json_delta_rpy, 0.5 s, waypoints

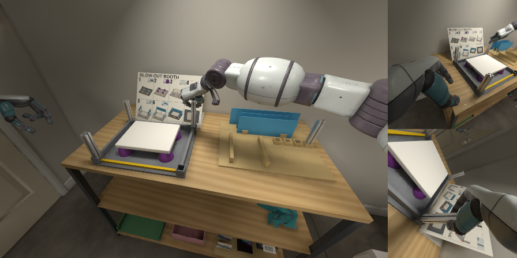R 924 -115 178, 55 -17 -82, 33 94 2, 8, tips 21 37 153, 24 76 155, 9 56 78. L 824 522 189, -28 -50 -82, -87 49 0, 25, tips 22 -26 154, 22 -90 155, 9 -54 93. Base. Head -9 36. Camera 233 -13 533, 80 -12 -59, -15 -99 0

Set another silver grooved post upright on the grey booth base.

{"right": {"position": {"x": 0.3, "y": -0.1, "z": -12.8}, "rotation": {"roll": 0.0, "pitch": -0.1, "yaw": 0.0}, "grip": 0.00, "thumb": {"thumb_x": 1.2, "thumb_y": 15.3, "thumb_z": -4.0}, "index": {"index_x": 2.2, "index_y": -15.2, "index_z": -4.7}, "middle": {"middle_x": 0.0, "middle_y": 0.0, "middle_z": -0.1}}, "left": {"position": {"x": -0.1, "y": -0.1, "z": 0.3}, "thumb": {"thumb_x": -0.2, "thumb_y": 0.0, "thumb_z": 0.0}, "index": {"index_x": -0.2, "index_y": -0.1, "index_z": 0.0}, "middle": {"middle_x": -0.5, "middle_y": 0.0, "middle_z": 0.0}}, "base": {"forward": -0.1, "left": 0.0, "turn_left": 0.0}, "head": {"pan": -0.1, "tilt": 0.0}}
